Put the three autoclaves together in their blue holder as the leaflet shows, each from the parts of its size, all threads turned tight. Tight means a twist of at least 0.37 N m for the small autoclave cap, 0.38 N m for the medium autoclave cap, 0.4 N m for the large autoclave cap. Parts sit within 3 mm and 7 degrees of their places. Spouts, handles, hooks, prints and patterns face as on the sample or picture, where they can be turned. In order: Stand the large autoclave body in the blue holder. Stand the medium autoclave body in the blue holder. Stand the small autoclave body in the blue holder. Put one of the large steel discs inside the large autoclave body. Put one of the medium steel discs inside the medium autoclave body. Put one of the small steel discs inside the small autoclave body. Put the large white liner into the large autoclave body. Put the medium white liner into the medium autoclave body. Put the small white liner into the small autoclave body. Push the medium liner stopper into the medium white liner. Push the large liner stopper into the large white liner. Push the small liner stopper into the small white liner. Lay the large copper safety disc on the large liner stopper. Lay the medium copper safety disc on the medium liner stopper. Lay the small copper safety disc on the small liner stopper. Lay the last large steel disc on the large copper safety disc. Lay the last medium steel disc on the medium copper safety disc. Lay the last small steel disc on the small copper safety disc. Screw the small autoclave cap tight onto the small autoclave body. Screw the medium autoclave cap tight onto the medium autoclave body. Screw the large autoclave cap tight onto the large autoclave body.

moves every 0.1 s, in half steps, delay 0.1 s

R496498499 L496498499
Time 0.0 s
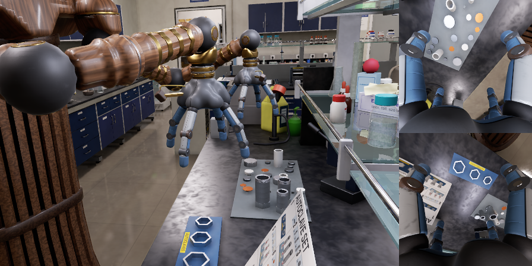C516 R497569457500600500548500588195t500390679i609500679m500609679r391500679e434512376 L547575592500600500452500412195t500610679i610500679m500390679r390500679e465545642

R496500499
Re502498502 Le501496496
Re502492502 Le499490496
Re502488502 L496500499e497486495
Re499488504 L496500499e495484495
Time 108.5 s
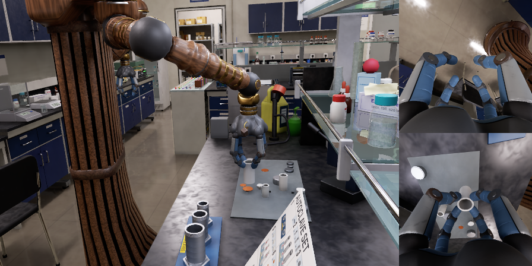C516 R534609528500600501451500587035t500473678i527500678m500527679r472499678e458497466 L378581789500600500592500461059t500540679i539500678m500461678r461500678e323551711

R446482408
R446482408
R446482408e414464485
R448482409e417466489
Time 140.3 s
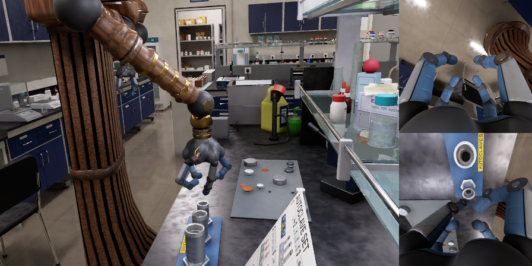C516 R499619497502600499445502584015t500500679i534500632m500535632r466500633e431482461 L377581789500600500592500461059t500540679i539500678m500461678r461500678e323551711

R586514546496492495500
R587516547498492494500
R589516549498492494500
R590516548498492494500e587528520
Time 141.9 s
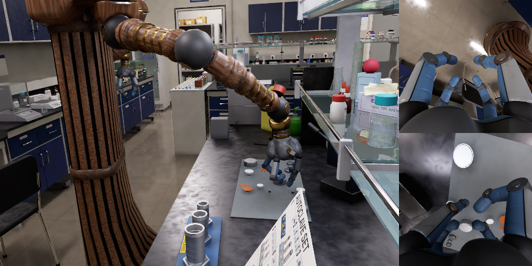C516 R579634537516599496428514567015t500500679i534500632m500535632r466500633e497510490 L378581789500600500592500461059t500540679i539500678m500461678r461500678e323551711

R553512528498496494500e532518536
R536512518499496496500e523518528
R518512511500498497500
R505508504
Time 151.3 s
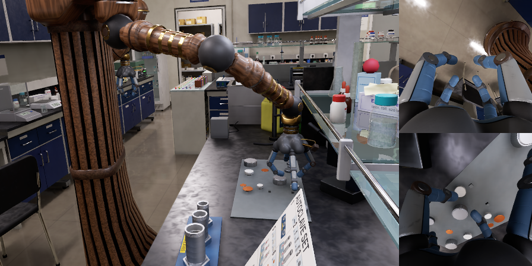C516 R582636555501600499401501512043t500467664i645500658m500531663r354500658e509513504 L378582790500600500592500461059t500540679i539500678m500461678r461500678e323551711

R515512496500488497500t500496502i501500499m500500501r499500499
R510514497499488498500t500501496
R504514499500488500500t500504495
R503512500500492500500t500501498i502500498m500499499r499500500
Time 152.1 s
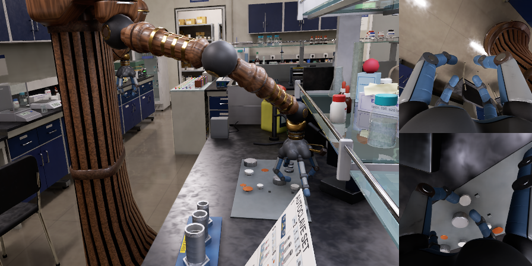C516 R586642554502600499400502499038t500470662i642500661m500528661r356500659e511516507 L378582790500600500592500461059t500540679i539500678m500461678r461500678e323551711

R500502500
hold
R497498500
hold
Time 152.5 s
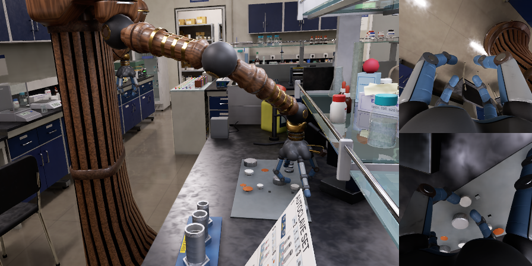C516 R587642554502600499400502499039t500470662i645500659m500530663r354500657e511517507 L378582790500600500592500461059t500540679i539500678m500461678r461500678e323551711

hold
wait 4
R497510502
R498522504
R498524504
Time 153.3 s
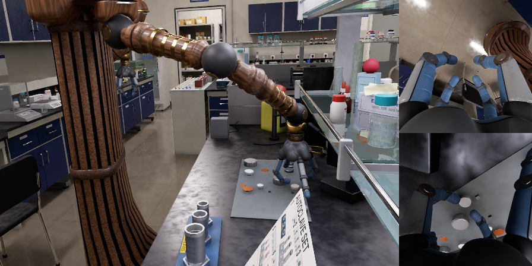C516 R587645555502600499400502499039t500470662i645500659m500530663r354500657e511519508 L378582790500600500592500461059t500540679i539500678m500461678r461500678e323551711

R498518501
hold
R497500500
hold
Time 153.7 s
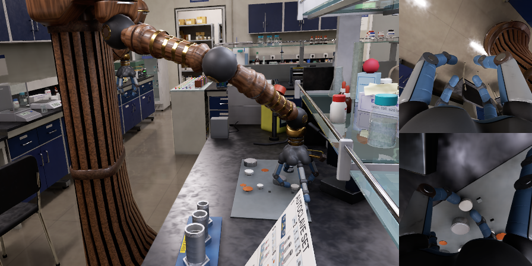C516 R587647555502600499400502499039t500470662i645500659m500530663r354500657e511521509 L378582790500600500592500461059t500540679i539500678m500461678r461500678e323551711

hold
hold
Rt500505500m500495500
hold
Rt500505500m500495500
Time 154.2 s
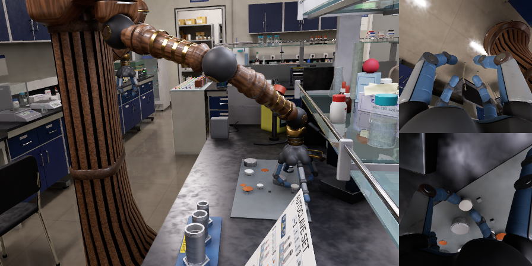C516 R586647555502600499400502499032t500474662i645500659m500526663r354500657e511521509 L378582790500600500592500461059t500540679i539500678m500461678r461500678e323551711

Rt500504500m500495500
Rt500504500m500495500
Rt500501500m500495500
Rt500504497i500500499m500493495r502500502
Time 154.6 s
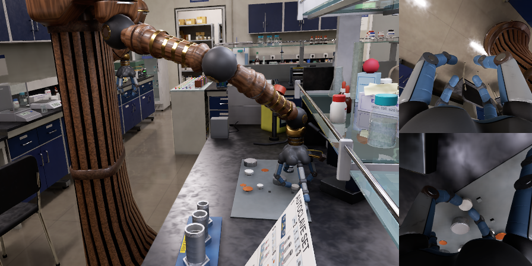C516 R586647555502600499400502499027t500477664i645500659m500523664r354500657e511520509 L378582790500600500592500461059t500540679i539500678m500461678r461500678e323551711

Rt500509493i497500503m500486490r507500506
Rt500513490i493500506m500481485r507500506
Ri492500506r508500506
R497498500t500514490i491500506m500480486r508500506
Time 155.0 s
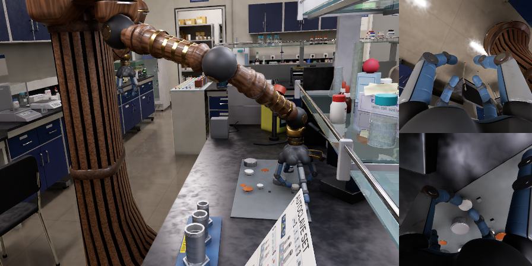C516 R586647555502600499400502499026t500477663i637500665m500523663r361500664e511521509 L378582790500600500592500461059t500540679i539500678m500461678r461500678e323551711

R497494500i493500505r508500506
R497486500i492500505r508500505
R497472500i492500505r508500505
R487462492500502500500r508500505e492470479
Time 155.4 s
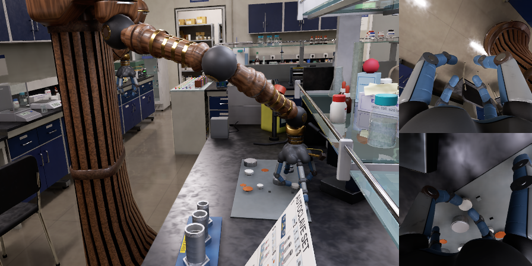C516 R586644555502600499400502499026t500477663i627500672m499523663r372500671e510519508 L378582790500600500592500461059t500540679i539500678m500461678r461500678e323551711

R468454481501506502500i495500503r508500505e483460463
R445456466501514502500e467458445
R425466453500520500500e450462433
R414472442500524500500e440468430
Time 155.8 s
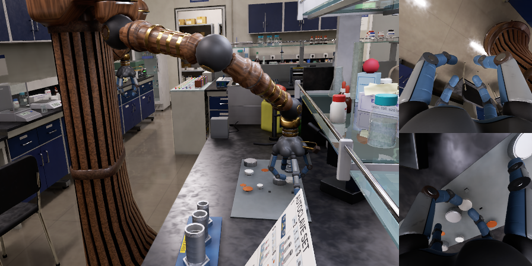C516 R575636548502600499400502509026t500477663i622500675m499523663r379500675e503509496 L378582790500600500592500461059t500540679i539500678m500461678r461500678e323551711

R413474437501526502500e434470432
R414476435501524502500e428468434
R416476431501524502500e427470439
R419474428501526502500e421466441
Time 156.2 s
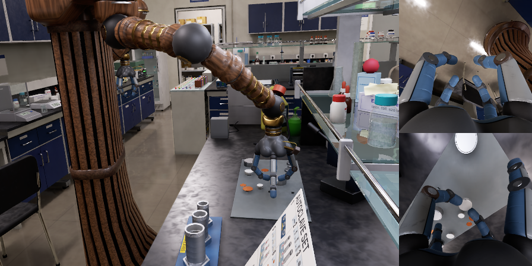C516 R554630531502600499405503530026t500477663i622500675m499523663r379500675e487502481 L378582789500600500592500461059t500540679i539500678m500461678r461500678e323551711

R421474427501524502500
R422474429501524502500i499500500m502480486r501500500
R422474429500524503500
R422474426500524503500e414466462
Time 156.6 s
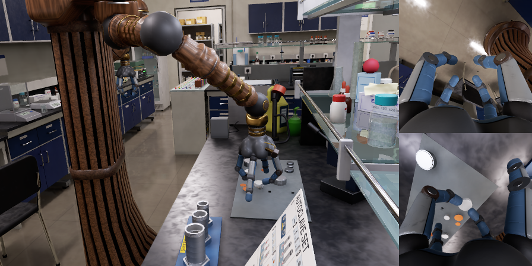C516 R539625517502600499411502546026t500477663i621500675m500523663r381500676e467495469 L378581789500600500592500461059t500540679i539500678m500461678r461500678e323551711

R423476427501524502500i497500501r503500501e413462467
R422476429501524502500
R421476427500526503500i496500501r503500501
R423478427500526503500
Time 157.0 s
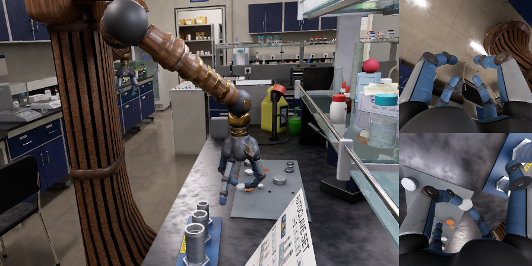C516 R522620500501600499422501562026t500477663i617500676m501523664r383500677e447487463 L378581789500600500592500461059t500540679i539500678m500461678r461500678e323551711

R425478429500524500500
R428482434500524500500e417470492
R435488439500524500500
R439494441500524503500
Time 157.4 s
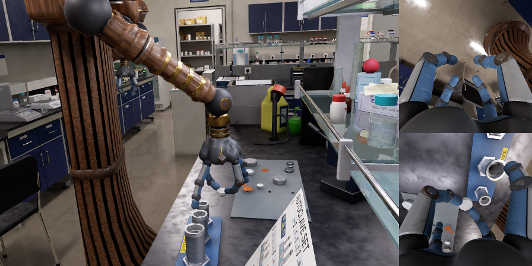C516 R506616485501600499435502576026t500477663i616500676m501523664r384500677e427482460 L377582789500600500592500461059t500540679i539500678m500461678r461500678e323551711

R436496438500524503500
R440504443500522500500
R448512454500516500500
R466518471498510501500
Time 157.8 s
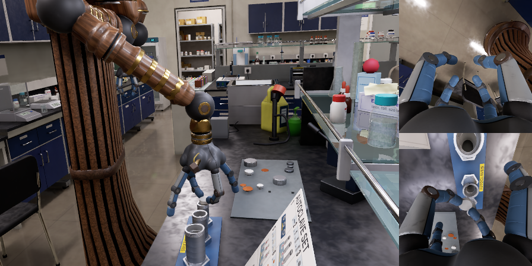C516 R493617472501600500448501585026t500477663i616500676m501523664r384500677e413481461 L377581789500600500592500461059t500540679i539500678m500461678r461500678e323551711

R486518488e497504500
R499514498
Ri500500501m499480485
hold
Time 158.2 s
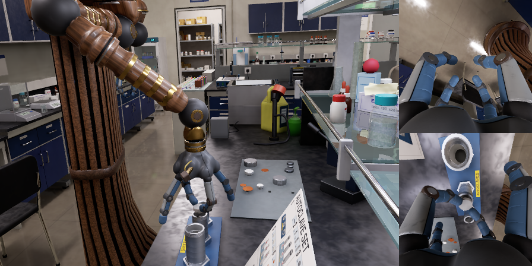C516 R491620470500600499449501586026t500477663i616500676m501523664r384500677e413482461 L378581789500600500592500461059t500540679i539500678m500461678r461500678e323551711

hold
R498498501
hold
hold
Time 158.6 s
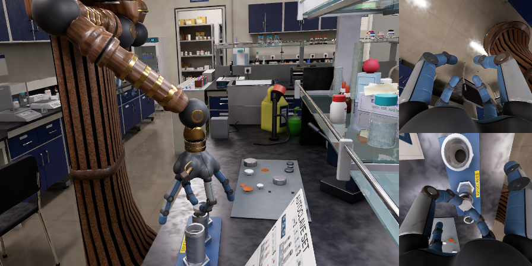C516 R490620470500600499449501586026t500477663i616500677m500523664r384500677e412482461 L377581789500600500592500461059t500540679i539500678m500461678r461500678e323551711

hold
R502498503
R504498505
hold
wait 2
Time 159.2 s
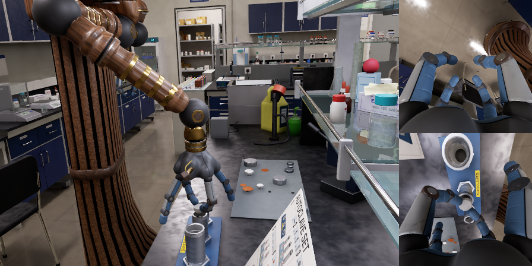C516 R491620470500600499449501586026t500477663i616500677m500523664r384500677e413482461 L377581789500600500592500461059t500540679i539500678m500461678r461500678e323551711

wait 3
R501502502
R502504503
R502506503
R500508503
R500512503
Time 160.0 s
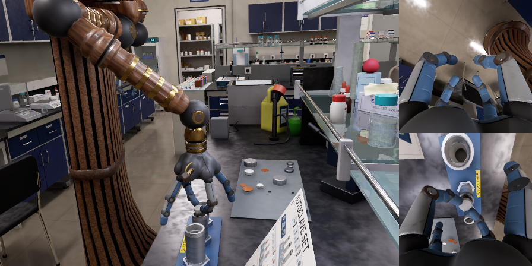C516 R491622470500600499449501586026t500477663i616500677m500523664r384500677e413483461 L377581789500600500592500461059t500540679i539500678m500461678r461500678e323551711

R501514502
R501514502
R501510502
R501504502
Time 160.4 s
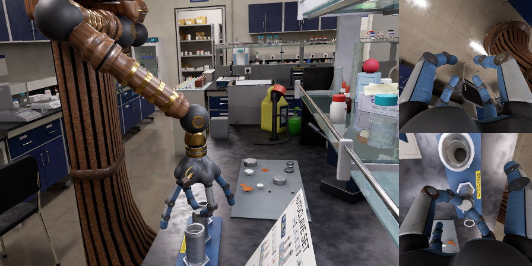C516 R491625471500600499449501586026t500477663i616500677m500523664r384500677e414486460 L377581789500600500592500461059t500540679i539500678m500461678r461500678e323551711

hold
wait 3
Rt500507495m501490494
Rt500499500m500499500
R500500503500498500500m500501500
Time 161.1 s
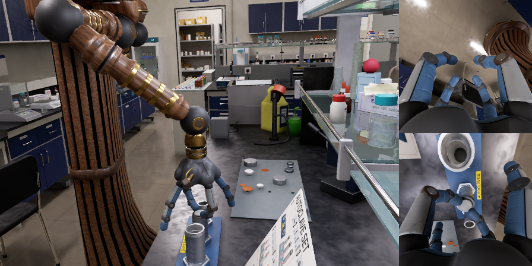C516 R491625470500600499449501586026t500477663i616500677m500523664r384500677e414486460 L377581789500600500592500461059t500540679i539500678m500461678r461500678e323551711

R500498503t500498500m500502500
R501494502503500500500t500497500m500503500
R500492503500502500500t500496500i505500497m500505500r494500497
R494492509491502494500t500496500i517500491m500505500r484500491
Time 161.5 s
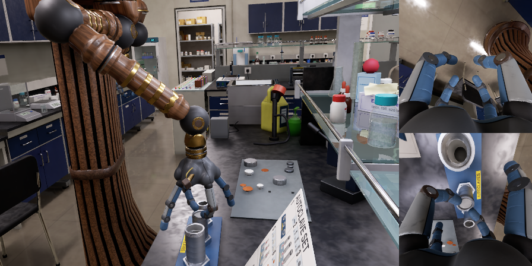C516 R491625471500600499449501586032t500473663i617500677m499525663r383500676e413486460 L377581789500600500592500461059t500540679i539500678m500461678r461500678e323551711

R492494519483502490500i520500488r483500491
R488500524479500488500i519500487r484500490
R488506524478500487500i512500491r486500490
R492512519476500485500i509500492r488500491
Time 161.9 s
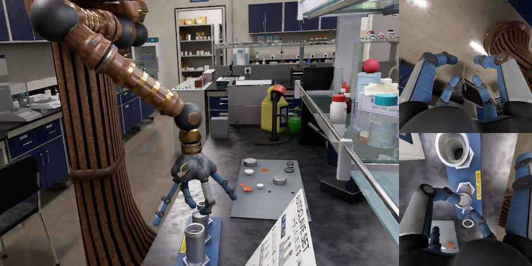C516 R489624474507599487450515585038t500471663i638500664m499529663r365500666e408488461 L377582789500600500592500461059t500540679i539500678m500461678r461500678e323551711

R495514514478500487500i506500495e486530501
R499518508487500492500r496500497e510512497
R502522503e519508498
R503524500e514516499
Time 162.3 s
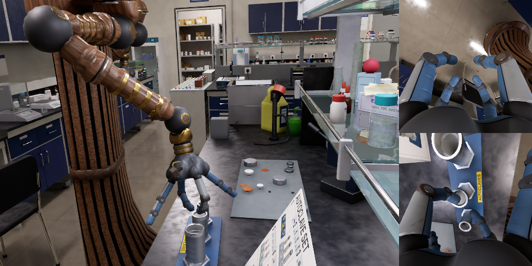C516 R488629475515596475452530583038t500471663i646500658m499529664r355500658e408492461 L377581789500600500592500461059t500540679i539500678m500461678r461500678e323551711

R501526502r499500499e507520500
R498532504
R496538505
R496536505r498500498
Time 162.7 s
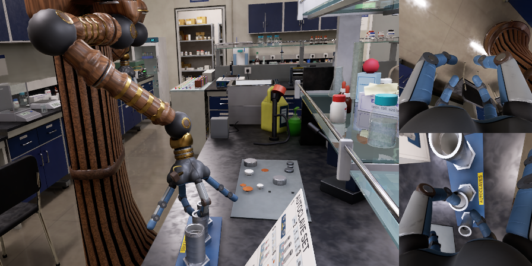C516 R489630475516595473452532582038t500471657i646500658m499529664r356500659e408495461 L377582790500600500592500461059t500540679i539500678m500461678r461500678e323551711

Rt500500507
Rt500500508
Rt500500509
Rt500500510
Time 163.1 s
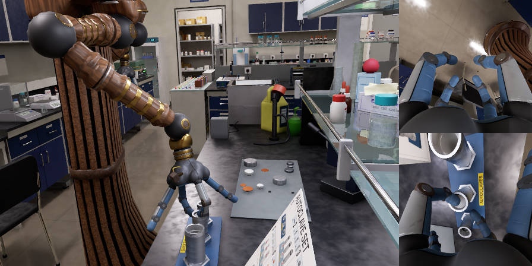C516 R489631475517594472452533582038t500471657i646500658m499529664r356500659e408495461 L377582790500600500592500461059t500540679i539500678m500461678r461500678e323551711

Rt500499511
R498530507t500499512
R498514507t500498512
R496496505t500498512
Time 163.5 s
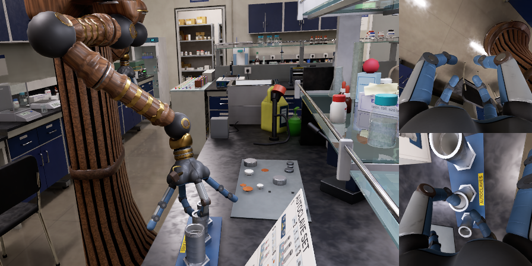C516 R488629475516595472452532582037t500472663i646500658m499529664r356500659e408494461 L377582790500600500592500461059t500540679i539500678m500461678r461500678e323551711

R498482501512500506500t500497511
R500472497517500510500
R506466488522500516500t500497502
R514464482526500518500t500501494
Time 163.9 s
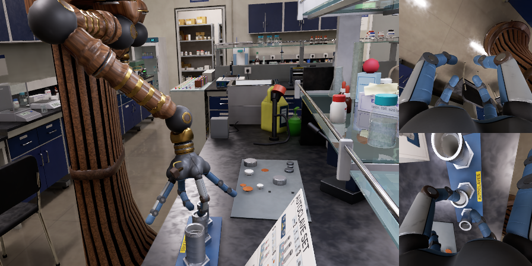C516 R488624474510598482451520585040t500469671i646500658m499529664r356500659e413482461 L377581789500600500592500461059t500540679i539500678m500461678r461500678e323551711

R519470478529500516500t500502492
R519480478528500514500
R514490485516500508500
Rt500500499
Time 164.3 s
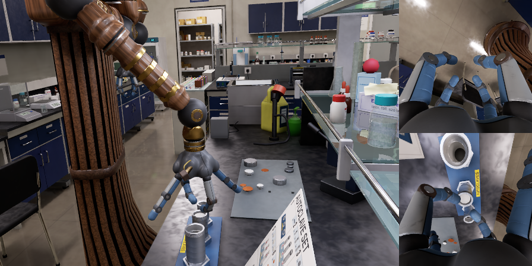C516 R491620471500600500450501586038t500471663i646500658m499529664r356500659e421473462 L378581789500600500592500461059t500540679i539500678m500461678r461500678e323551711

hold
hold
hold
hold
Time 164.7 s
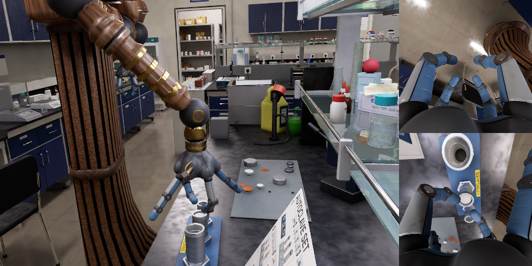C516 R491620470500600500450500586038t500471663i646500658m499529664r356500659e421473461 L377581789500600500592500461059t500540679i539500678m500461678r461500678e323551711

hold
R504488509t500496500m501504499
R507478520
R519482546
R532492573
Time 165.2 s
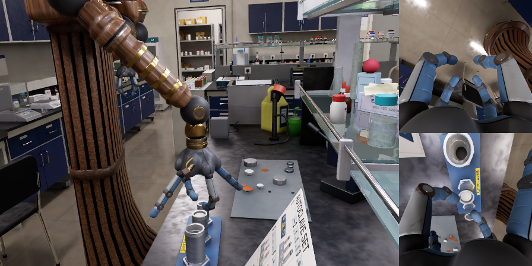C516 R493617475500600500450501586045t500467663i646500658m500533663r356500659e423471462 L377581789500600500592500461059t500540679i539500678m500461678r461500678e323551711

R541500592501500502500e554510499
R544504599e566516501
R546510603e572526503
R544514602
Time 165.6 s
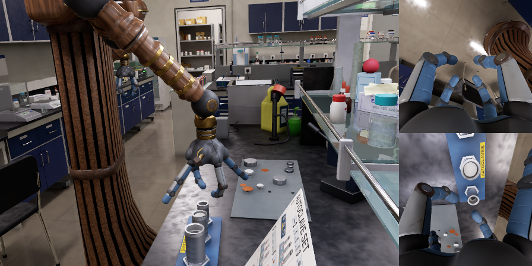C516 R503618496500600500450500587046t500467663i646500658m500533663r356500659e437475462 L378581789500600500592500461059t500540679i539500678m500461678r461500678e323551711

R544518602
R542518601
R542518601
R542520601
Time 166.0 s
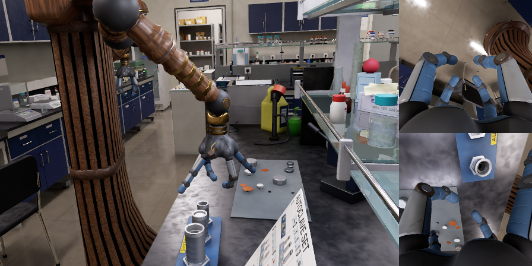C516 R511621516500600500450500587046t500467663i646500658m500533663r356500659e454485465 L378581789500600500592500461059t500540679i539500678m500461678r461500678e323551711

R542520601e584550525
R542520601e584548532
R544520599e583548538
R541522599e583548545
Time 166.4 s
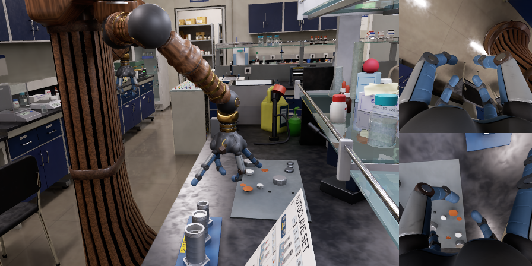C516 R522627541499600500450500587046t500467663i646500658m500533663r356500659e473497472 L378582789500600500592500461059t500540679i539500678m500461678r461500678e323551711

R541520599
R542522601
R541520599
R541520599
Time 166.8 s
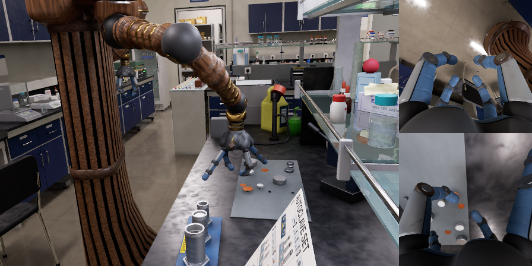C516 R531631560499600500450500587046t500467663i646500658m500533663r356500659e491508484 L378582789500600500592500461059t500540679i539500678m500461678r461500678e323551711

R541520599
R540520597e567536573
R538520594
R537518590
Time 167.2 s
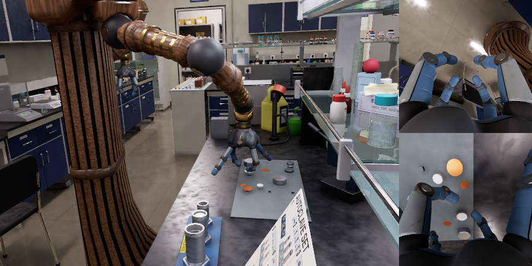C516 R540636582499600500450500587046t500467663i646500658m500533663r356500659e506516501 L378582790500600500592500461059t500540679i539500678m500461678r461500678e323551711

R531518575
R523518555
R513518530
R502516513
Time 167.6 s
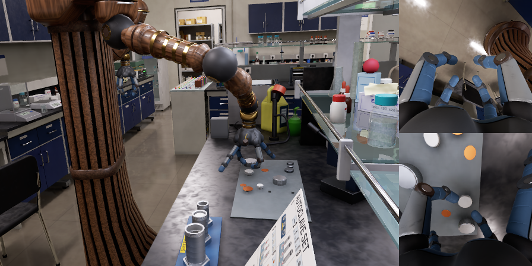C516 R547641597499600499450500587046t500467663i646500658m500533663r356500659e512523512 L378582790500600500592500461059t500540679i539500678m500461678r461500678e323551711

R500508503
R499502498
hold
hold
